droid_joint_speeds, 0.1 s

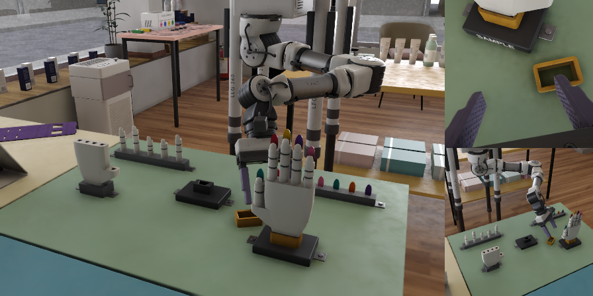R joints -77 86 90 111 127 81 -72, 775 253 44, 45 35 -82, 60 -80 -1, 76. Torso joints 566. Base. Camera 1477 521 459, -82 -44 -38, -47 88 -1

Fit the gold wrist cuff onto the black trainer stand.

[0.43, 0.00, 0.00, -0.43, -0.04, 0.00, 0.05, 0.29, 0.001, 0.000, 0.000, 0.00]
